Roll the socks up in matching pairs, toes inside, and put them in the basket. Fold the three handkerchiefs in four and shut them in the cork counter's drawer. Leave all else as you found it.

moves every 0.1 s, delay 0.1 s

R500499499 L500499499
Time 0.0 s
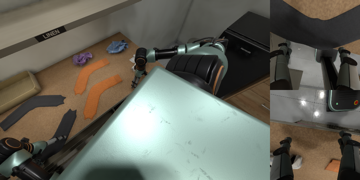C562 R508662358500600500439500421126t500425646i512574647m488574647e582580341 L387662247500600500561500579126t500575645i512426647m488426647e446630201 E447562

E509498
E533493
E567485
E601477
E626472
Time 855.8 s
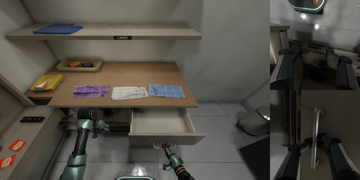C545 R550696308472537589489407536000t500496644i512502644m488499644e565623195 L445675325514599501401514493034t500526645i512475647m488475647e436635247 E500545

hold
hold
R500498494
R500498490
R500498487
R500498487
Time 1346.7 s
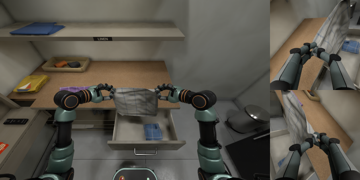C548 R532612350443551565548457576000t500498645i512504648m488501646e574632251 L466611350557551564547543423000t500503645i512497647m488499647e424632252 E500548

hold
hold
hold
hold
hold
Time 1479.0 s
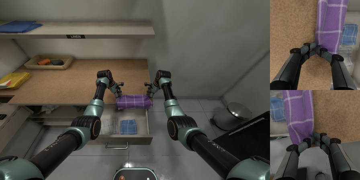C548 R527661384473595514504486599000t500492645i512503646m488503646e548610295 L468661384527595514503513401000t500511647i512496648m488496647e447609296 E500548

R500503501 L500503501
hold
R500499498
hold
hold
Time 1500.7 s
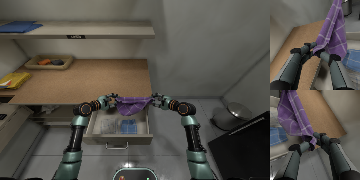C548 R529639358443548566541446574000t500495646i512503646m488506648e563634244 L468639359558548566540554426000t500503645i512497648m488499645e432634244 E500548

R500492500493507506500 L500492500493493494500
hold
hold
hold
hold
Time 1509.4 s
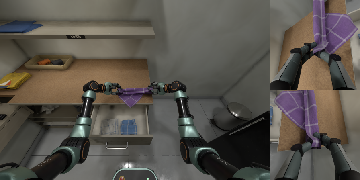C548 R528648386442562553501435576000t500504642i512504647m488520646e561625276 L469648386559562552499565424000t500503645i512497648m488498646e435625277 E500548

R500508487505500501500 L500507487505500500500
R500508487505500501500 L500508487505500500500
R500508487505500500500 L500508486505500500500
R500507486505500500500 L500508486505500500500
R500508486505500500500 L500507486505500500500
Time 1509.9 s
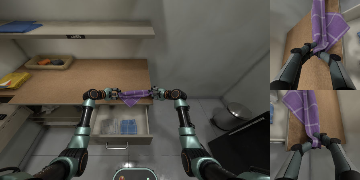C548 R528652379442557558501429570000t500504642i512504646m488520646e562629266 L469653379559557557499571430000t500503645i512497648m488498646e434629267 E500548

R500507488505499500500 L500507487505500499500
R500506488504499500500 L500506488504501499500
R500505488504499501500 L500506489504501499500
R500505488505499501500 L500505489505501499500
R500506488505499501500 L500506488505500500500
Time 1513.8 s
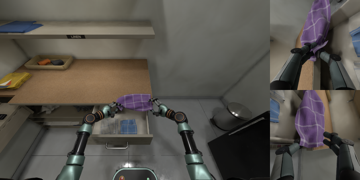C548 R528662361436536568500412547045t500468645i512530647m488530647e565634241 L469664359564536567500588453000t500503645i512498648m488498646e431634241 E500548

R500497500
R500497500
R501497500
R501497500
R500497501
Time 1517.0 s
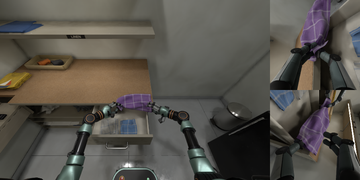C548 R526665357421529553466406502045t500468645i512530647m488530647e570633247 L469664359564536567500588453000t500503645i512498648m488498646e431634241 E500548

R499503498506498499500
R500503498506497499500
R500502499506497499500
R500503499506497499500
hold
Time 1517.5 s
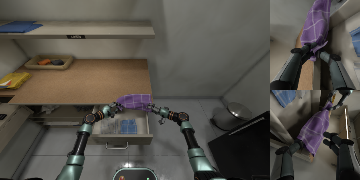C548 R526667356419525553464407490045t500468645i512530647m488530647e570633248 L469664359564536567500588453000t500503645i512498648m488498646e431634241 E500548

R500500499
hold
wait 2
R500500498
R500500497
R500501496
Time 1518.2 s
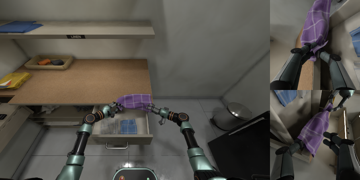C548 R526668356418524552464408487045t500468645i512530647m488530647e570633248 L469664359564536567500588453000t500503645i512498648m488498646e431634241 E500548

R500501497
R501501497
R501501497
R500501496
R500501497
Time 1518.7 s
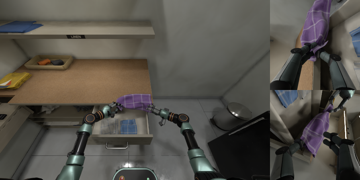C548 R526669354418524552464408487045t500468645i512530647m488530647e570633247 L469664359564536567500588453000t500503645i512498648m488498646e431634241 E500548

R500500498
hold
hold
R500497499
R500494499
R500493500
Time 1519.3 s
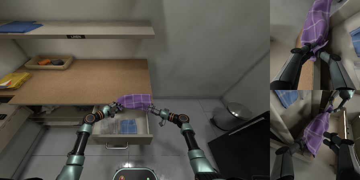C548 R526669354418524552464408487045t500468645i512530647m488530647e570633247 L469664359564536567500588453000t500503645i512498648m488498646e431634241 E500548

R500493500
R500493500
R500494499
R500494500498501501500
R500495501496501502500
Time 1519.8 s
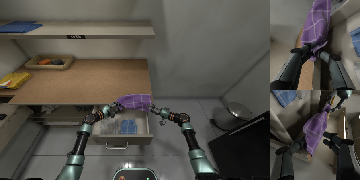C548 R526666354418524552464407487045t500468645i512530647m488530647e571633246 L469664359564536567500588453000t500503645i512498648m488498646e431634241 E500548

R500495502495501502500
R501495502495501502500
R501495502495502502500
R500495501495502502500
R500495501495501502500
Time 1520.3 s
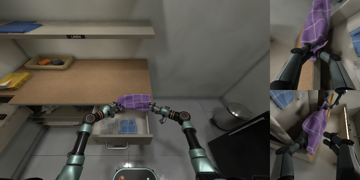C548 R527664356419526552468405498045t500468645i512530647m488530647e571633247 L469664359564536567500588453000t500503645i512498648m488498646e431634241 E500548

R500495501495501502500
R501495502495502502500
R501495502496502502500
R500497501497501501500
hold
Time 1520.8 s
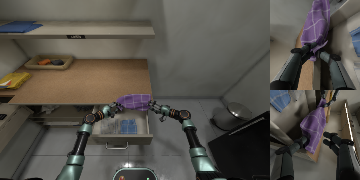C548 R527662357419528552471404506045t500468645i512530647m488530647e571633248 L469664359564536567500588453000t500503645i512498648m488498646e431634241 E500548

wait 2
R501500499t500504500i500495500m500494500
R501501498
R501502499t500504500i500495500
R501503499t500504500i500495500m500494500
R501502499t500504500i500495500m500494500
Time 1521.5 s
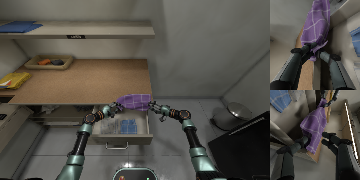C548 R527663357419528552471404507037t500472645i512526647m488525647e571633248 L469664359564536567500588453000t500503645i512498648m488498646e431634241 E500548

R501502499t500504500i500495500m500494500
R501502499t500504500i500495500m500494500
R501502499t500504500i500495500m500494500
R501502499t500504500i500495500m500494500
R501502499t500504500i500495500m500494500
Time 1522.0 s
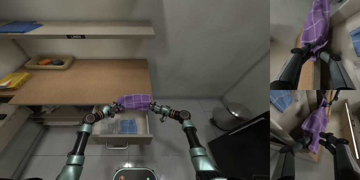C548 R528664357419528552471404506021t500479645i512518647m488516647e572633248 L469664359564536567500588453000t500503645i512498648m488498646e431634241 E500548

R501502499t500504500i500495500m500494500
R501502499t500504501i500495500m500494500
R500502499t500504500i500495500m500494499
R500502499t500505500i500495500m500494500
R501502499t500505500i500495500m500494500
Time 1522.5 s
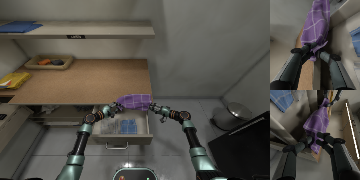C548 R528666357419528552471404506009t500484646i512512647m488508647e572633249 L469664359564536567500588453000t500503645i512498648m488498646e431634241 E500548

R501502499t500505500i500495500m500495500
Rt500505500i500495500m500495500
R500500499t500505500i500495500
Rt500505500i500494500
Rt500506500
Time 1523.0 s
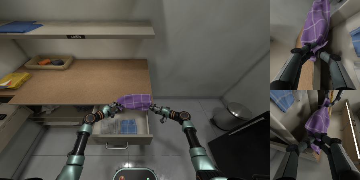C548 R529667356419528552471404507000t500490646i512505647m488502648e572633249 L469664359564536567500588453000t500503645i512498648m488498646e431634241 E500548

Rt500507499
Rt500504498m500496498
Rt500513493i500489494m500488494
R500498499t500522487i500482490m500481490
R501497496t500527484i500478488m500478487
R501496493i500480489
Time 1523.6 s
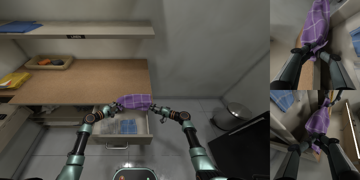C548 R529667356419528552471404506000t500494646i512501647m488502648e572633249 L469664359564536567500588453000t500503645i512498648m488498646e431634241 E500548

R501495491
R501494491t500523486
R502494492
R502495492
R502494492
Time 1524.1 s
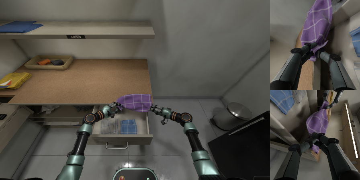C548 R529665353419528552471405507000t500497645i512500646m488501647e573633245 L469664359564536567500588453000t500503645i512498648m488498646e431634241 E500548

R501495492
R501496494
hold
hold
hold
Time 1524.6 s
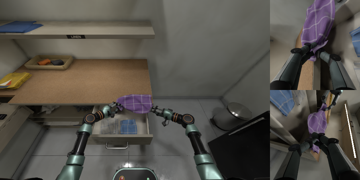C548 R530663350419528552471405507000t500497645i512500646m488501647e575633241 L469664359564536567500588453000t500503645i512498648m488498646e431634241 E500548

R500500499t500517489i500487492m500485491
R501500499500501501500t500494499i500510500m500509499
R502500499t500469502i500536502m500535501
R502500498500501501500t500462503i500543502m500542501
R502500498500501501500t500468502i500536500m500535500
R502499498499501501500t500479499i500520498m500520498
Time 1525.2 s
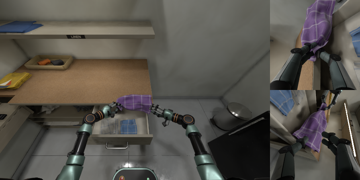C548 R531664350419527553473404507048t500467647i512533648m488533648e575633241 L469664360564536567500588453000t500503645i512498648m488498646e431634241 E500548

R502499499499501501500
R501500499500501501500t500495499
R501500499500501501500m500501500
R502500498499502501500
R506500499499503501500
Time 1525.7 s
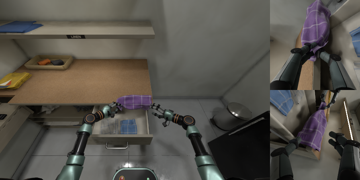C548 R532664350420526554475404509076t500453646i512546647m488546647e576633240 L469664359564536567500588453000t500503645i512498648m488498646e431634241 E500548

R509502499499504502500
R510502499499504502500
R510503499499504502500
R510502500499504502500
R510503500498504502500
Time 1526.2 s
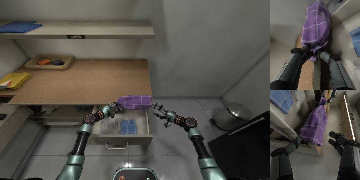C548 R537665350423525559479403513076t500453646i512546647m488546647e578632238 L469664360564536567500588453000t500503645i512498648m488498646e431634241 E500548

R510502500498504502500
R509502500499504501500
R508502504
R506502508
R504502511
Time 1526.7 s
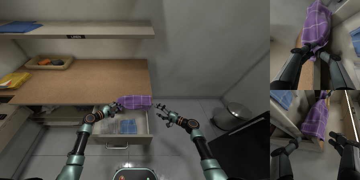C548 R541667351426524563481403516076t500453646i512546647m488546647e580632237 L469664360564536567500588453000t500503645i512498648m488498646e431634241 E500548

R504502511
R504502512
R504502511
R504502511
R504502510
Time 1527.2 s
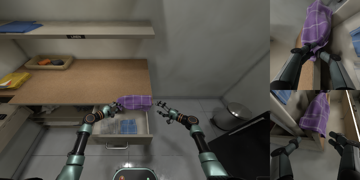C548 R544668357426524563481403515076t500453646i512546647m488546647e580631244 L469664360564536567500588453000t500503645i512498648m488498646e431634241 E500548

R502501506
hold
R500499499
R500499499
hold
R497500503
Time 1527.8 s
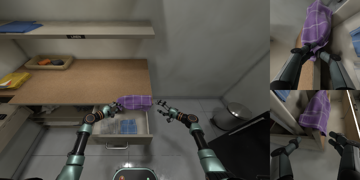C548 R544669360426524563481403516076t500453646i512546647m488546647e580631248 L469664359564536567500588453000t500503645i512498648m488498646e431634241 E500548

R493500508
R491500512
R490500513
R490501513
R491500512
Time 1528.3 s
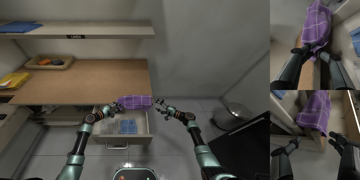C548 R541670364426524563481403516076t500453646i512546647m488546647e577631252 L469664359564536567500588453000t500503645i512498648m488498646e431634241 E500548

R491500512
R490500512
R489500509
R489499503
R489499500
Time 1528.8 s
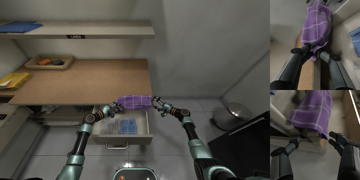C548 R535671371426524563481403516076t500453646i512546647m488546647e571631259 L469664359564536567500588453000t500503645i512498648m488498646e431634241 E500548

R489499499
R488499500
R488499500
R488499500
R488499499
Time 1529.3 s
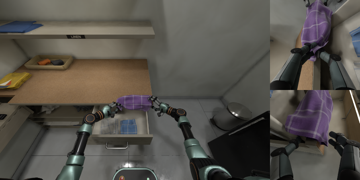C548 R530671371426524563481403516076t500453646i512546647m488546647e568631259 L469664359564536567500588453000t500503645i512498648m488498646e431634241 E500548

R488499499
R488499499
R491499497
R496499493
R500499489
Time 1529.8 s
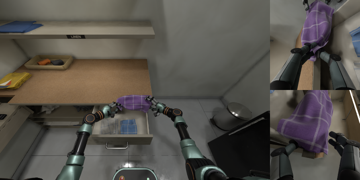C548 R524671371426524563481403516076t500453646i512546647m488546647e564632259 L469664359564536567500588453000t500503645i512498648m488498646e431634241 E500548

R501499488
R500499488
R500499489
R500498490
R500497491
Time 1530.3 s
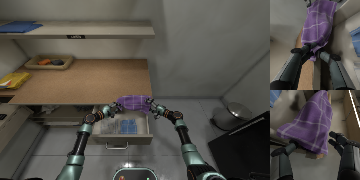C548 R524671366426524563481403516076t500453646i512546647m488546647e564633253 L469664359564536567500588453000t500503645i512498648m488498646e431634241 E500548

R500496491
R500496492
R500496492
R500496492
R500495492
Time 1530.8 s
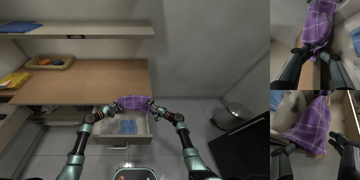C548 R524669361426525563481403516076t500453646i512546647m488546647e565634247 L469664359564536567500588453000t500503645i512498648m488498646e431634241 E500548

R500495493
R500494495
R500495495
R500494495
R500494495
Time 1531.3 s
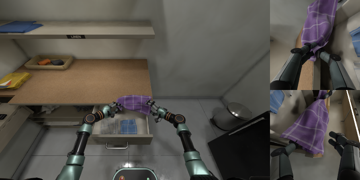C548 R524667359426524563481403516076t500453646i512546647m488546647e565634245 L469664359564536567500588453000t500503645i512498648m488498646e431634241 E500548

R500495496
hold
hold
hold
R499500499501500499500t500502500i500497500m500498500
R499501499501499498500t500505500i500495500m500495500
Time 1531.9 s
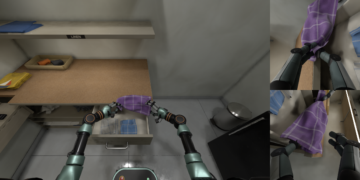C548 R524666357426524563481403516076t500453646i512546647m488546647e566634243 L469664359564536567500588453000t500503645i512498648m488498646e431634241 E500548

R499502498501499497500i500495500
R500502498502499497500t500504500i500495500m500495500
R499502498502499497500t500504500i500495500m500495500
R499501498502499497500t500505500i500495500m500495500
R499501499502498497500t500505500i500495500m500495500
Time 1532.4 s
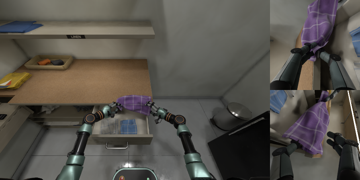C548 R524667357426526562477404513064t500459646i512540646m488540647e565634243 L469664359564536567500588453000t500503645i512498648m488498646e431634241 E500548

R500502498502498497500t500505500i500495500m500495500
R500502499502499497500t500505500i500495500m500495500
R499502498501499496500t500505500i500495500m500495500
R499501498501499497500t500505500i500495500m500495500
R499501498502499497500t500505500i500495500m500495500
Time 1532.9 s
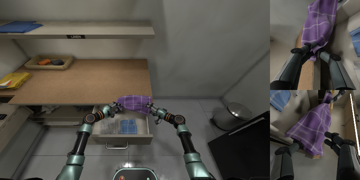C548 R523668357426529561470405509050t500466646i512533647m488533647e565634243 L469664359564536567500588453000t500503645i512498648m488498646e431634241 E500548

R499502498502499497500t500505500i500495500m500495500
R499502498502499497500t500506500i500495500m500495500
R500502499501498497500t500506500i500495500m500495500
R501502499501499497500t500506500i500495500m500495500
R501501499501499497500t500506500i500495500m500495500
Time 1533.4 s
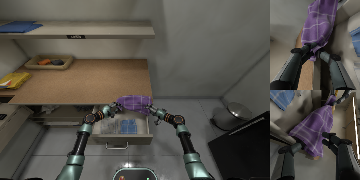C548 R523670356426531560465407506033t500475646i512525647m488525647e565634243 L469664360564536567500588453000t500503645i512498648m488498646e431634241 E500548

R501502499500499498500t500506500i500495500m500495500
R501502499500499498500t500506500i500495500m500495500
R501502499500499497500t500506500i500495500m500495500
R501502499501499497500t500506500i500495500m500495500
R500501499501499498500t500506500i500495500m500495500
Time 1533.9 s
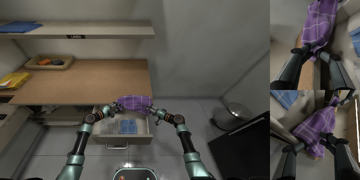C548 R524671356427535559460408505017t500484646i512518647m488518647e565634244 L469664359564536567500588453000t500503645i512498648m488498646e431634241 E500548

R501502499501499498500t500506500i500495500m500495500
R501502499500499498500t500506500i500495500m500495500
R501502499500499497500t500506500i500495500m500494500
R500501499t500506500i500495500m500494500
R500500499501499499500t500506500i500495500m500494500
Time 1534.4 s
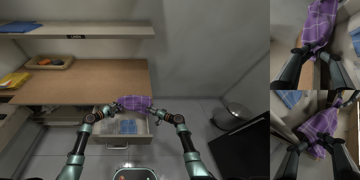C548 R524673356427537558457410503002t500492646i512511647m488511647e565634244 L469664359564536567500588453000t500503645i512498648m488498646e431634241 E500548

Rt500505500i500495500m500494500
Ri500494499m500493499
Rt500503499i500493499m500492499
Ri500493499
Rt500505498i500497499m500496498
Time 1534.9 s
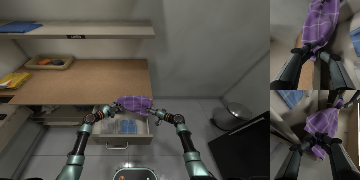C548 R524673356427537558456410502000t500495647i512507648m488506649e565634244 L469664359564536567500588453000t500503645i512498648m488498646e431634241 E500548

Rt500515492i500490495m500488494
Rt500524486i500483491m500481490
Rt500529482i500478488m500477487
Rt500527483
hold
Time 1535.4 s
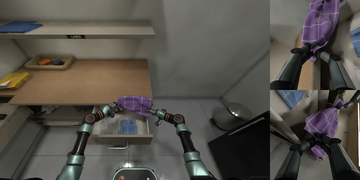C548 R524673356427537558456410502000t500497646i512505647m488505648e565634244 L469664359564536567500588453000t500503645i512498648m488498646e431634241 E500548

Rm500478488
hold
Ri500480489
hold
hold
hold
